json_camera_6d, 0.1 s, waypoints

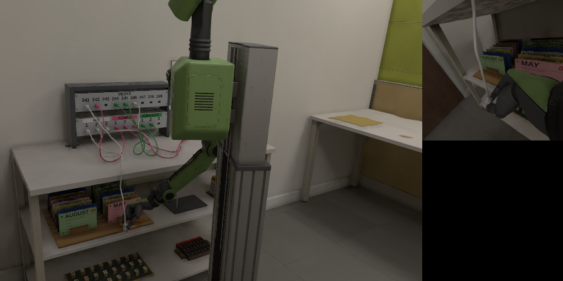R -354 354 1517, -40 84 -36, -81 -15 57, 2, tips 15 34 124, 16 58 125, 7 44 67, -10 40 59. Base. Camera 1352, 7 -95 -30
{"arm": {"position": [-0.354, 0.354, 1.517], "rotation": [-0.426, -0.517, -0.742, -0.811, -0.147, 0.567], "gripper": 0.002, "thumb": [0.015, 0.034, 0.124], "index": [0.016, 0.058, 0.125], "middle": [0.007, 0.044, 0.067], "ring": [-0.010, 0.040, 0.059]}, "base": [0.000, 0.000, 0.000]}

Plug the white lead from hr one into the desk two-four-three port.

{"arm": {"position": [-0.317, 0.321, 1.480], "rotation": [-0.419, -0.524, -0.741, -0.832, -0.106, 0.545], "gripper": 0.000, "thumb": [0.019, 0.067, 0.107], "index": [0.023, 0.025, 0.107], "middle": [0.007, 0.044, 0.064], "ring": [-0.010, 0.041, 0.057]}, "base": [-0.001, 0.000, -0.001]}
